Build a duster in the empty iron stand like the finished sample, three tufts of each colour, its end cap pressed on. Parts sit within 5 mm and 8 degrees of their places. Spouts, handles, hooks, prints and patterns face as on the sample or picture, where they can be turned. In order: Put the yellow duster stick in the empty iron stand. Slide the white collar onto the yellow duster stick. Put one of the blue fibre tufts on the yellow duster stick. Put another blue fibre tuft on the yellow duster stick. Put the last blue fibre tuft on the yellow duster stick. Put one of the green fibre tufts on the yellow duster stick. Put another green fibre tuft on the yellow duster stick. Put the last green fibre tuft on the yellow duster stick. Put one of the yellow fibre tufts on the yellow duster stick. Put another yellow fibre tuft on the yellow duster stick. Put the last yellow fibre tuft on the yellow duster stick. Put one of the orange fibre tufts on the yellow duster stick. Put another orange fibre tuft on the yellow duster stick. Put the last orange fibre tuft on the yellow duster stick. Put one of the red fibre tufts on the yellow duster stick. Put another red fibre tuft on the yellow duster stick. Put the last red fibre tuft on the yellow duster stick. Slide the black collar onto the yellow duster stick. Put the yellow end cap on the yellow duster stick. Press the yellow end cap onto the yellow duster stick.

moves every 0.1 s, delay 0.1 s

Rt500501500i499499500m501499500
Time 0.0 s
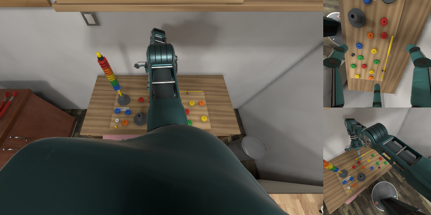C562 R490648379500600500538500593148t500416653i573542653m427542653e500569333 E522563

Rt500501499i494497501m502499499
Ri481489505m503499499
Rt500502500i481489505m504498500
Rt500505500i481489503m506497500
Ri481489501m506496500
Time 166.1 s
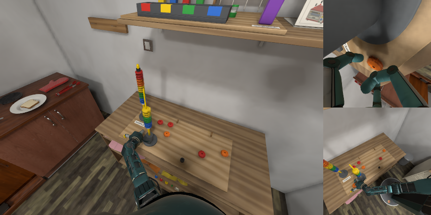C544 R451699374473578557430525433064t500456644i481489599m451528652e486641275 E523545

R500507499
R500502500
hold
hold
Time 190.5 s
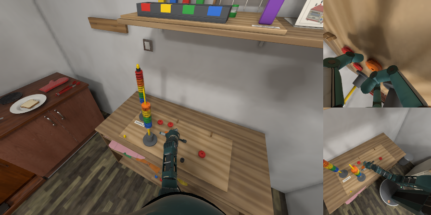C544 R513701378477578558426525438064t500456644i481489599m451528653e507645270 E523545

R500502500
hold
hold
Rt500511499m508495500
hold
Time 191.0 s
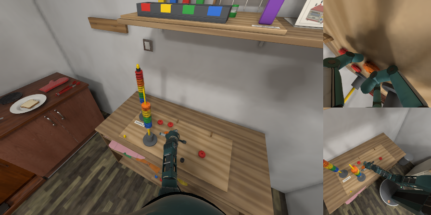C544 R513703378477578559426525438064t500456644i481489599m451528653e508645270 E523545

Rt500511499m508495500
Rt500506498m507496500
Rt500505498m507496500
Rt500504498m506496500
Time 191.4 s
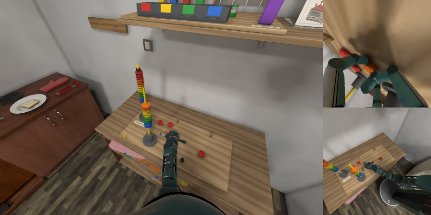C544 R513702378477578559426525438050t500468643i481489599m460523653e507645270 E523545

Rm507496500
Rt500504498m507496499
hold
hold
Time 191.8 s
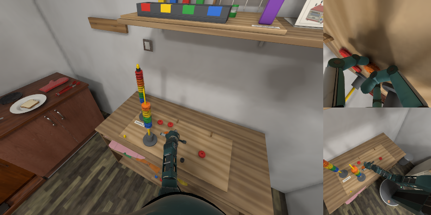C544 R513702378477578559426525438048t500470642i481489599m461522653e508645270 E523545

hold
R500492501
R501482503500501499500
R500468507500500499500
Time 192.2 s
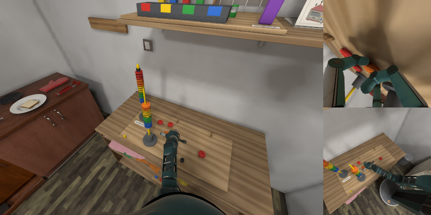C544 R513700378477578559426525438048t500470642i481489599m461522653e508645270 E523545

R499459509499499498500
R496451510499497498500
R492448511498495499500
R489447511498493499500
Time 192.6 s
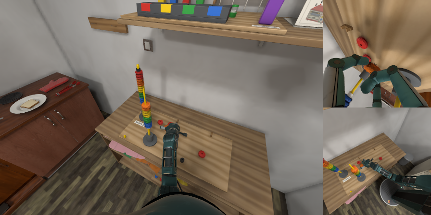C544 R512683382478579557428526436048t500470642i481489599m461522653e507645271 E523545

R487448510498492500500
R485448510499491501500
R484448510499491501500
R484449510499490502500
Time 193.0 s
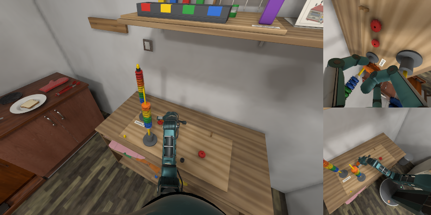C544 R507661386472580552436525428048t500470642i481489599m461522653e508641279 E523545

R484449510499490502500
R485449510500490502500
R484449509500489503500
R485448507500489503500
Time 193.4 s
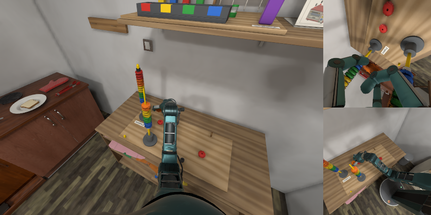C544 R499640390462580547446523419048t500470642i481489599m461522653e508634291 E523545

R486447505500489502500
R486447503500489502500
R486447500500489502500
R487448497500489502500
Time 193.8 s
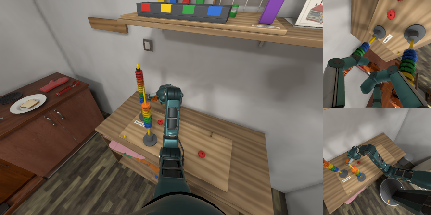C544 R493618392453579540459521411048t500470642i481489599m461522653e509623304 E523545

R489447495500488501500
R490448491500488501500
R490448487501488501500
R491451480501487500500
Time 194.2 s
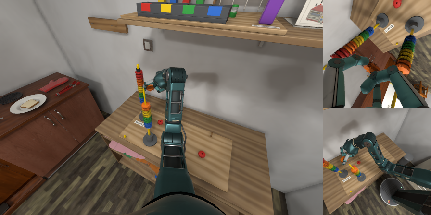C544 R488596388446578532474521406048t500470642i481489599m461522653e511610314 E523545

R491455474501486500500
R493466468501486499500
R494479466502487499500
R496494472502490499500
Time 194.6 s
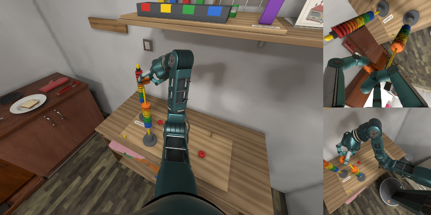C544 R484579377442578523493523403048t500470642i481489599m461522653e514599320 E523545

R498504482501494500500
R499506492
hold
hold
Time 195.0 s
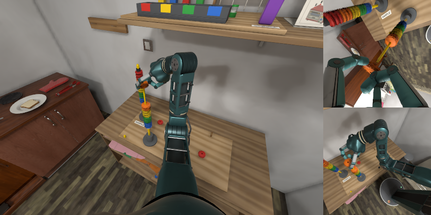C544 R483580370440578520501525403048t500470642i481489599m461522653e515601319 E523545

hold
R499504500
R498508500
R498510501
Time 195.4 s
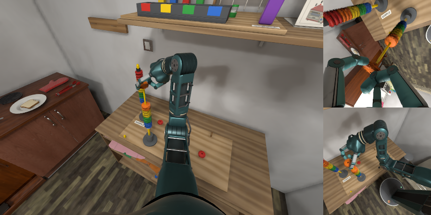C544 R483581370440578520501525403048t500470642i481489599m461522653e515602319 E523545

R499509501
R500508500
R501508500
R501508500
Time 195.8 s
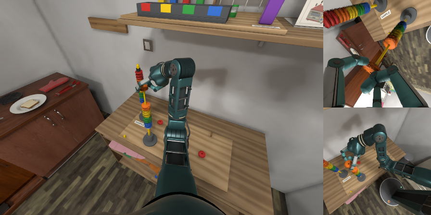C544 R483584370440578519501525403048t500470642i481489599m461522653e514605317 E523545

R500507500
R500504500
hold
hold
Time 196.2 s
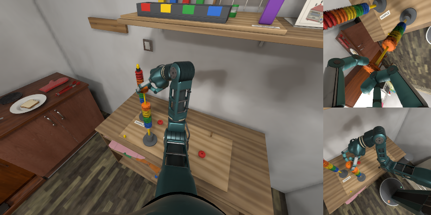C544 R483587370440578520501525403048t500470642i481489599m461522653e514607316 E523545

R500508499500502500500
R500517499499505500500
R500527498499508500500
R500534498500510500500
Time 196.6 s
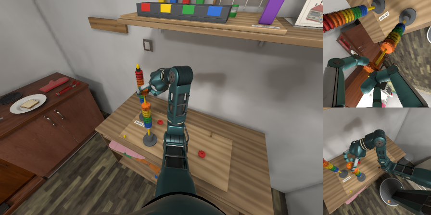C544 R483591370441578522496524403048t500470642i481489599m461522653e513610314 E523545

R499537498500510500500
R499533498499509500500
R500524498499507500500
R500516499500505500500
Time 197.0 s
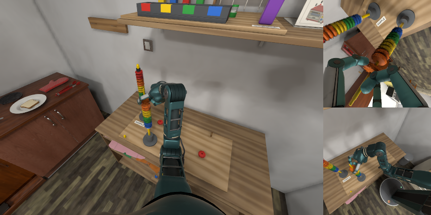C544 R483606369444578529483523404048t500470642i481489599m461522653e510622305 E523545

hold
R500502500
R500500500
hold
Rt500490502m492505500
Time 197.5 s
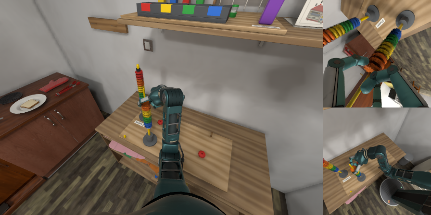C544 R483609369445578531480524405048t500470642i481489599m461522653e509625302 E523545

Rt500486505
Rt500486505m491505501
Rt500488503m493504500
Rt500495501m497502499
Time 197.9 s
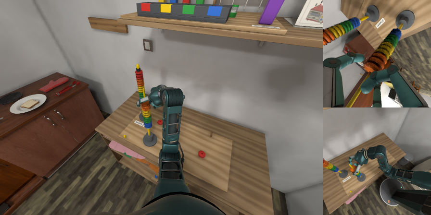C544 R483609369445578531480524405063t500456646i481489599m453527654e509625302 E523545

Rt500499500
Rt500502499
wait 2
Rt500501499m501500500
hold
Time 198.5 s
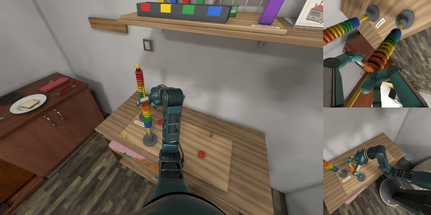C544 R483609369445578531480524405066t500454646i481489599m451528653e509625302 E523545

Rt500501499
Rt500501499
R501500499t500502499
R506500494
R513502488500501500500
R521510481500503500500
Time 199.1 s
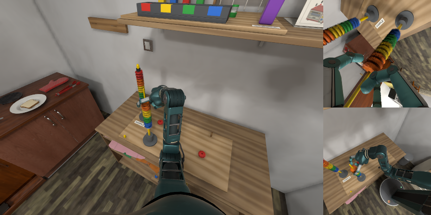C544 R485609368445578531480524405064t500457644i481489599m452528653e510626302 E523545

R527519476500506500500
R529529476500509500500
R529537479500512499500
R530542484500514499500
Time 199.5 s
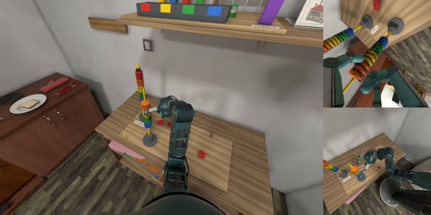C544 R495618359449578537470524408064t500457644i481489599m452528653e513633292 E523545

R532542488500514499500
R535540490500514499500
R537539491499513498500
R538538490499513499500
